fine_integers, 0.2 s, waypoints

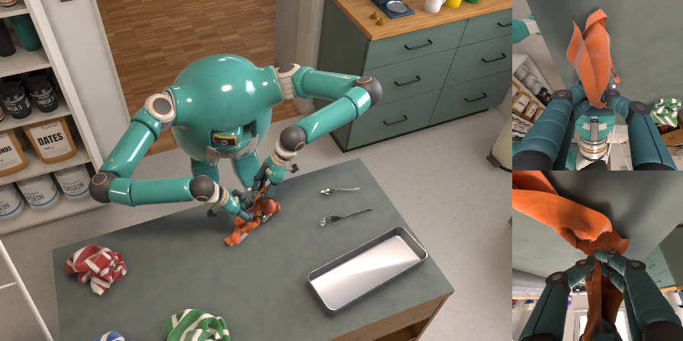R 454 -34 910, -1 61 -79, -100 -1 1, 0, tips 0 -8 147, 12 3 147, -12 3 146. L 457 -7 995, 0 -42 -91, 100 1 0, 0, tips 0 7 145, 12 0 146, -12 -2 148. Base. Camera 1274 -280 2101, -62 20 -76, 32 95 -1
45406,-3366,90996,-18514,18391,6460,0,0,-840,14690,1151,332,14667,-1152,267,14572,45711,-703,99475,19733,19912,-4391,0,0,692,14493,1152,-50,14646,-1152,-186,14758,0,0,0

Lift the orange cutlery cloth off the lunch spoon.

45527,-3052,90874,-19170,19054,5574,0,0,2792,12108,1152,-2318,12966,-1152,-2035,13152,45627,600,99057,19222,19415,-5155,0,0,-2349,12391,1152,2414,13016,-1151,2565,12921,13,-35,1
